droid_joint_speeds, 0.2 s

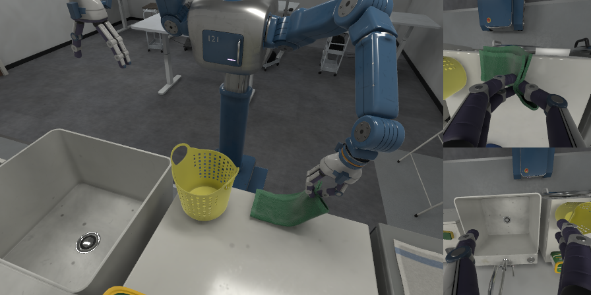R joints 161 0 84 0 -76 -90, 547 -225 392, 0 0 -100, 0 100 0, 126, tips 0 -75 146, 12 74 147, -12 74 147. L joints 128 32 72 -9 -60 -111, 577 409 126, -6 -24 -97, 1 97 -24, 0, tips 0 9 144, 12 -9 146, -12 -8 146. Torso joints 774. Camera 1067 277 650, -72 -21 -66, -31 95 4

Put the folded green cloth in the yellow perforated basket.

[0.00, 0.00, 0.00, 0.00, 0.00, 0.00, 0.00, 0.000, 0.000, 0.000, 0.000, 0.000, 0.000, 0.000, 0.000, 0.000, -0.14, 0.05, -0.09, -0.05, 0.08, -0.05, 1.00, 0.000, 0.000, 0.000, 0.000, 0.000, 0.000, 0.000, 0.000, 0.000, 0.000]
